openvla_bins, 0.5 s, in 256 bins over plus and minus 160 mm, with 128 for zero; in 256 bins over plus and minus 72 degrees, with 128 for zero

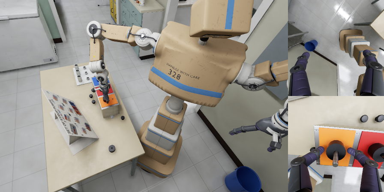R -285 17 1143, -10 63 77, -45 -72 53, 55, tips 0 -37 146, 0 35 146. L 432 180 616, -10 62 78, -90 -39 20, 126, tips 0 74 146, 0 -74 147. Base. Camera 1093, 10 -62 -78

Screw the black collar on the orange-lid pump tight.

129 128 128 134 91 82 81 128 135 128 128 122 128 128 128 128 128 128 128 255 128 128 128 128 128 128 128 128 128
